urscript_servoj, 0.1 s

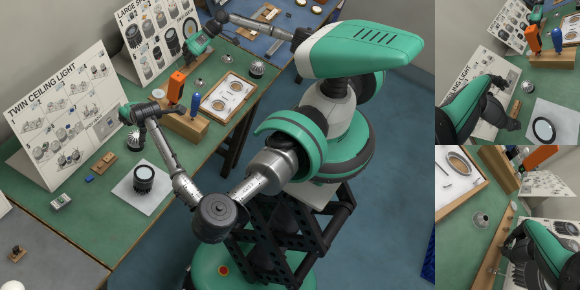R joints 65 36 -60 55 103 -64 -96, 623 -202 39, 30 5 -95, -5 100 4, 0, tips 15 38 124, 16 56 126, 7 45 64, -10 42 57, -22 41 52. L joints 67 91 -57 117 99 -57 -11, 447 322 222, 1 0 -100, -81 58 -1, 83, tips 15 2 125, 24 -95 125, 7 -96 125, -10 -41 66, -21 -39 59. Torso joints 270. Base. Camera -141 1099 1384, 25 -59 -77, -80 -57 18
servoj([1.1284, 0.6225, -1.0535, 0.9611, 1.8049, -1.1145, -1.6684]) # right
rq_move(255) # right
set_thumb([0.015, 0.038, 0.124]) # right
set_index([0.016, 0.056, 0.126]) # right
set_middle([0.007, 0.045, 0.064]) # right
set_ring([-0.010, 0.042, 0.057]) # right
set_little([-0.022, 0.041, 0.052]) # right
servoj([1.1649, 1.5892, -0.9931, 2.0460, 1.7237, -0.9887, -0.1893]) # left
rq_move(35) # left
set_thumb([0.015, 0.002, 0.125]) # left
set_index([0.024, -0.095, 0.125]) # left
set_middle([0.007, -0.096, 0.125]) # left
set_ring([-0.010, -0.041, 0.066]) # left
set_little([-0.021, -0.039, 0.059]) # left
set_torso([0.270])
set_base([0.000, 0.000, 0.0000])

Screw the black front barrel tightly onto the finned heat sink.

servoj([1.1205, 0.6203, -1.0452, 0.9534, 1.8135, -1.1080, -1.6748]) # right
set_thumb([0.016, 0.045, 0.122]) # right
set_index([0.017, 0.049, 0.123]) # right
set_ring([-0.010, 0.042, 0.058]) # right
set_little([-0.021, 0.040, 0.053]) # right
set_index([0.024, -0.096, 0.125]) # left
set_ring([-0.010, -0.040, 0.066]) # left
set_little([-0.022, -0.040, 0.059]) # left
set_base([0.000, 0.000, 0.0001])
